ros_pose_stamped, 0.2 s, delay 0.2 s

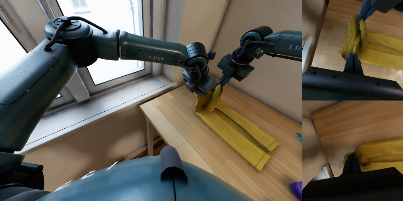R 579 -261 851, 19 0 -98, -74 -65 -15, 2. L 495 -146 852, 32 -38 -87, -78 -63 -1, 4. Base. Head 8 46. Camera 109 11 1175, 69 10 -72, 14 -99 0
right_pose: {position: {x: 0.5790, y: -0.2611, z: 0.8510}, orientation: {x: -0.905, y: 0.414, z: -0.088, w: 0.041}}
right_gripper: {position: 0.0025}
left_pose: {position: {x: 0.4946, y: -0.1465, z: 0.8524}, orientation: {x: 0.872, y: -0.416, z: 0.236, w: 0.107}}
left_gripper: {position: 0.0035}
base: {forward: 0.0000, left: 0.0000, turn_left: 0.000}
head: {pan: 0.140, tilt: 0.802}

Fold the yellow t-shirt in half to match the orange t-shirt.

right_pose: {position: {x: 0.5456, y: -0.2886, z: 0.8655}, orientation: {x: -0.900, y: 0.414, z: -0.106, w: 0.080}}
right_gripper: {position: 0.0050}
left_pose: {position: {x: 0.4616, y: -0.1737, z: 0.8673}, orientation: {x: 0.870, y: -0.419, z: 0.241, w: 0.095}}
left_gripper: {position: 0.0050}
head: {pan: 0.142, tilt: 0.802}
